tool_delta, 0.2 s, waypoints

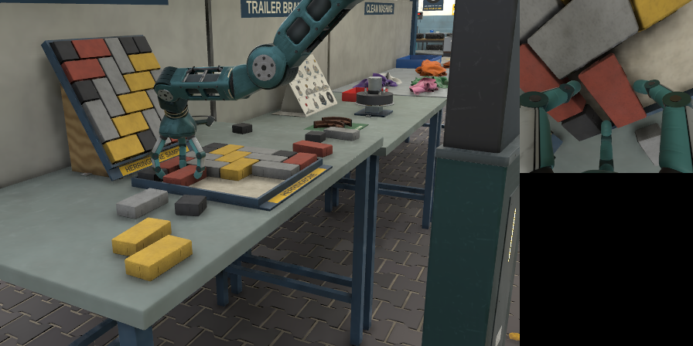R -216 374 1264, -2 100 1, 1 1 -100, 87, tips 0 -52 152, 47 27 152, -43 25 153. Base. Camera 414, -1 29 96, 100 2 0

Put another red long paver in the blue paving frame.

R500500492508486500516t500493500i503502500m492505500
